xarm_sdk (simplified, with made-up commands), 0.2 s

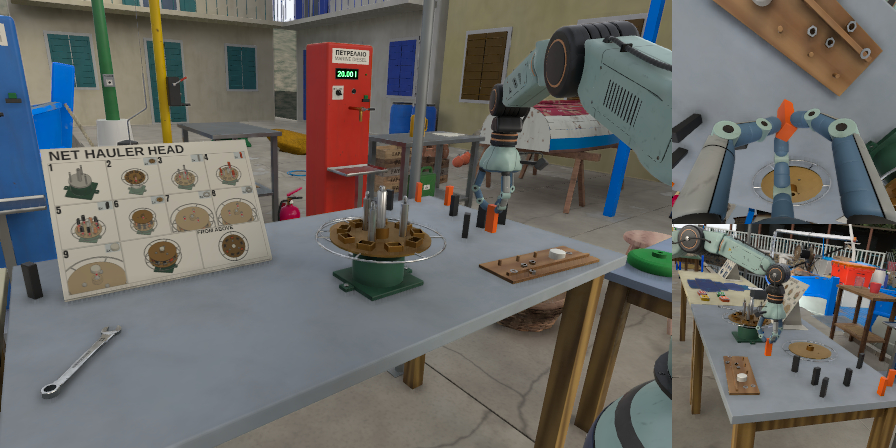R 449 -503 122, 0 0 -100, 23 97 0, 17, tips 0 -12 143, 18 7 145, -17 6 145. Base. Camera -1 500 403, 67 -67 -31, -70 -71 2
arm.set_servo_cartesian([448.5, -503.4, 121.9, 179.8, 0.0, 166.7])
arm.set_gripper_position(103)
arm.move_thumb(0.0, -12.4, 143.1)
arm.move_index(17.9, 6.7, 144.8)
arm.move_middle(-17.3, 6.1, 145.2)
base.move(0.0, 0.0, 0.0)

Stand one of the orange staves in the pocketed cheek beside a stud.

arm.set_servo_cartesian([452.0, -469.4, 158.9, 179.1, 0.1, 162.2])
arm.set_gripper_position(14)
arm.move_thumb(0.0, -11.2, 142.1)
arm.move_index(7.8, 4.7, 140.7)
arm.move_middle(-6.4, 3.6, 140.4)
